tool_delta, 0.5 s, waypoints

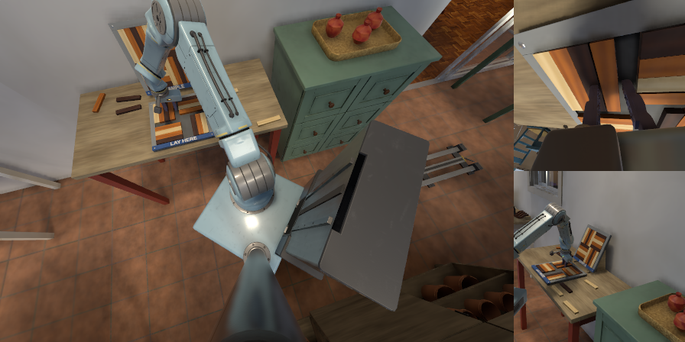R -427 650 577, -16 99 -5, 94 16 29, 30. Camera 686, 0 93 37, 100 0 0

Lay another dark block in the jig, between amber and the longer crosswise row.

R500499497500500500500
